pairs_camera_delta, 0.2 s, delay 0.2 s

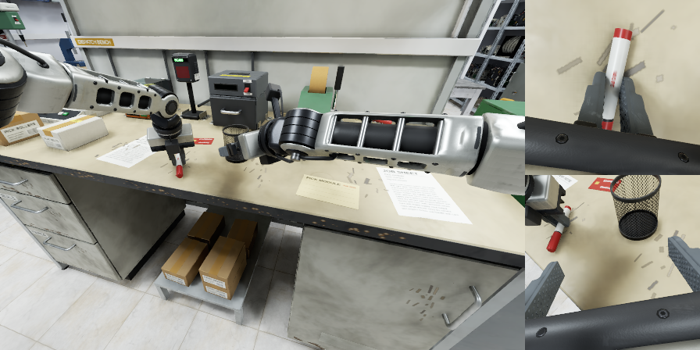R -38 -71 510, -47 -4 88, 84 -31 44, 110. L -257 -45 659, -12 59 80, 95 -17 27, 16. Camera 346, 0 -83 -56

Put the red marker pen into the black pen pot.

R: position x=+1 y=-5 z=-10 rotation rx=+2.0 ry=+0.0 rz=-1.8 grip=-40 | L: position x=+0 y=-17 z=-11 grip=-16
